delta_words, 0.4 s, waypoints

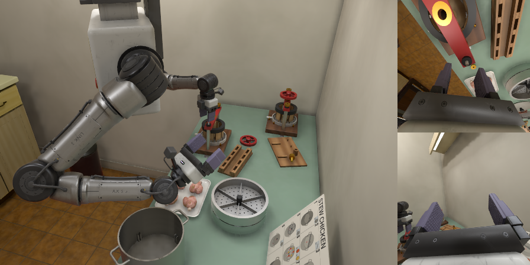R 31 500 698, 73 -49 48, 51 -9 -86, 94. L 41 715 1256, 0 100 0, 60 0 -80, 48. Base. Camera 1757, 0 54 84, 100 0 0

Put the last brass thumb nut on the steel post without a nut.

R right 0 L left 41 down 78 near 120 ccw 23 B500500500
